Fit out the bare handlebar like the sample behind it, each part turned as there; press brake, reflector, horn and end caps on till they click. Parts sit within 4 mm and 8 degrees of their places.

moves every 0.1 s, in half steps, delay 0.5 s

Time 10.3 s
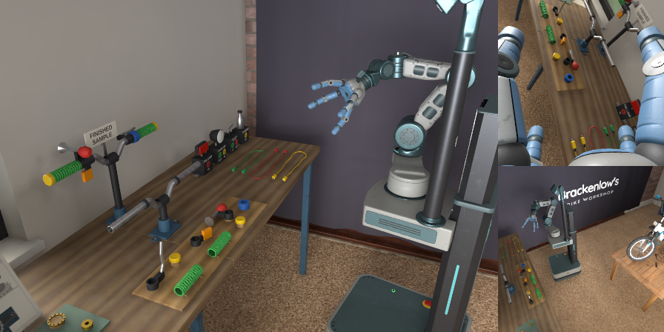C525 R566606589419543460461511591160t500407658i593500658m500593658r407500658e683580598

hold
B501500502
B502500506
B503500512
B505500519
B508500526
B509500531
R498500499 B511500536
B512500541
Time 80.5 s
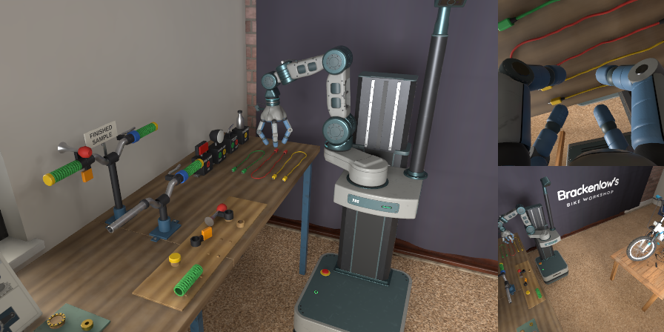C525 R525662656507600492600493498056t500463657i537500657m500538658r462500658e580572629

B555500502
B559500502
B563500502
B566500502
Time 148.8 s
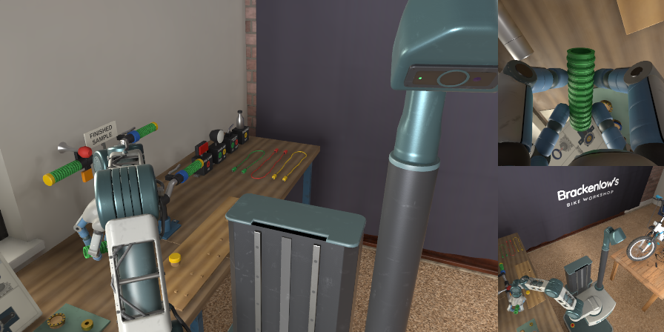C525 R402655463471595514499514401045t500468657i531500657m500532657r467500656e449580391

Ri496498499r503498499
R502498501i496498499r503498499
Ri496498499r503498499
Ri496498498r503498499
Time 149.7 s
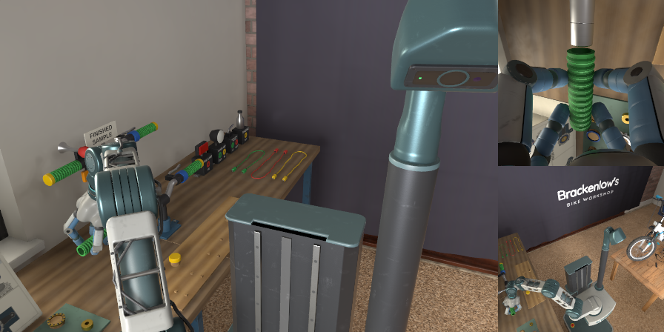C525 R396655468469594514532525409045t500468657i531500657m500532657r467500656e448583396

R509498515t500502500i496498499r504498499
R507498514i496498499r504498499
Ri496498499r504498499
R502500504i496498499r504498499
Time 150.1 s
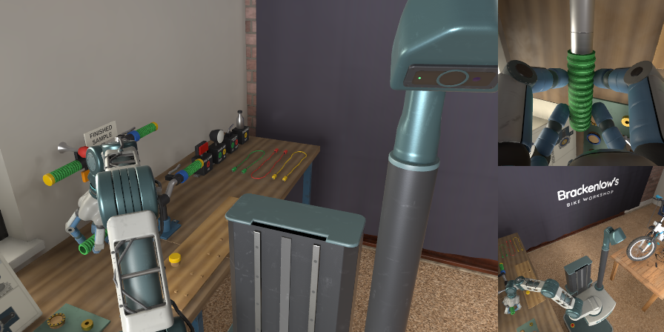C525 R397655470469594515532525409044t500468657i531500657m500531657r467500656e448584397

Ri496498499r504498499
R501498506t500505498i494498498m499495498r506498498
R508498520t500507497i489498496m499490496r510498497
R518500538499500502500t500508497i488498496m499490496r511498497
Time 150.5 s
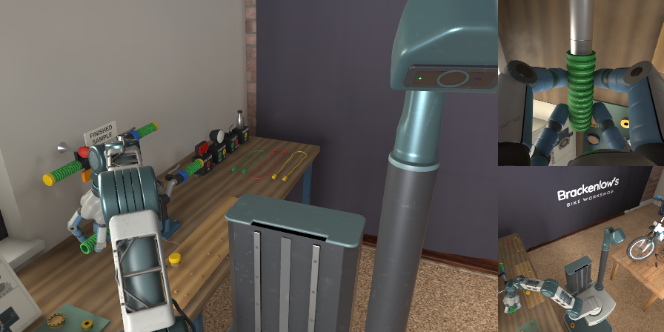C525 R398655472469594515532525408045t500468657i532500657m500532657r466500657e448585399

R528498559i488498496r510498497
R532498569496498502500t500507498i488498496m499491497r510498497
R528500564i488498496r510498497
R527500558i488498496r510497497
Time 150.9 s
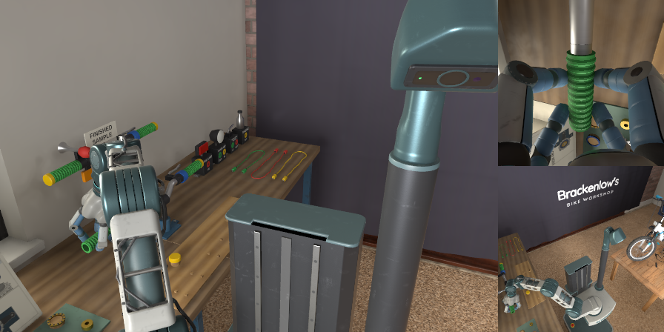C525 R398655472469594515532525409044t500468657i532500657m500531657r467500656e448585400

R519500541499498502500i488498496r510497497
R512500525i488498496r510497496
R508500517i488497496r511497496
R505498510i488497496r511497496
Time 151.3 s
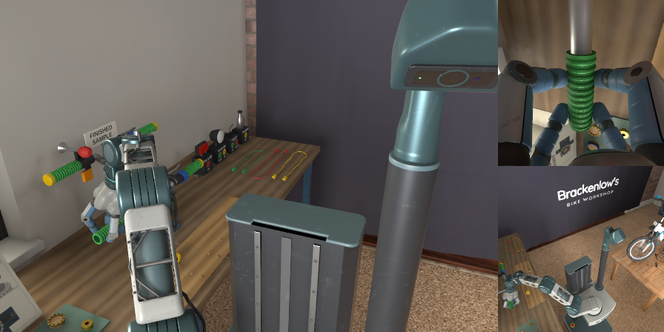C525 R405655486469594512532523408044t500468657i531500657m500531657r467500657e454592415

R505500508i488497495r511497496
Ri488497495r511497496
Ri488497496r511497496
Ri488497496r511497496
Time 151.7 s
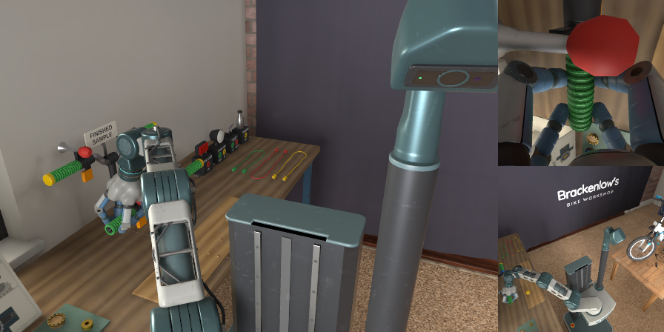C525 R407655492468594512533523408044t500468657i532500657m500531657r467500657e459598425

R504500505t500505498i491498497m500492497r508498497
Rt500502499i497499499m500497499r503499499
Rt500499500i501500500m500501500r499500500
Rt500497500i503500500m500503500r497500500
